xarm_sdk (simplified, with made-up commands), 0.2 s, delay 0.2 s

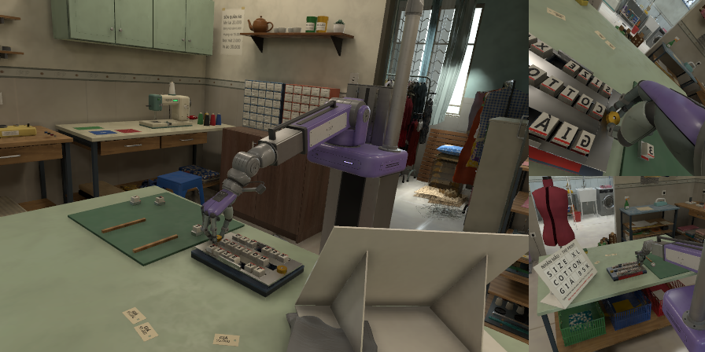R 743 79 47, -1 1 -100, 100 2 -1, 17, tips 14 32 121, 24 64 123, 6 64 122, -9 30 74, -17 31 65. Base. Camera 1354 862 518, -68 -68 -27, -72 69 8
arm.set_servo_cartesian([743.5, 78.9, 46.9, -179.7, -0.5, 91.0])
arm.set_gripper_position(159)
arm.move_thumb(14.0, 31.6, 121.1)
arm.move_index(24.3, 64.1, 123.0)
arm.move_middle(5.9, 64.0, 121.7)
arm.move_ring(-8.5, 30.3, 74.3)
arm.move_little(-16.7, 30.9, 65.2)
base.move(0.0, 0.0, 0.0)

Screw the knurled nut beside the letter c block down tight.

arm.set_servo_cartesian([744.4, 78.8, 47.9, -180.2, -0.1, 54.4])
arm.set_gripper_position(19)
arm.move_thumb(18.2, 49.6, 114.1)
arm.move_index(22.3, 52.1, 120.0)
arm.move_middle(5.9, 57.0, 118.7)
arm.move_ring(-8.4, 28.6, 68.0)
arm.move_little(-15.4, 30.4, 59.6)
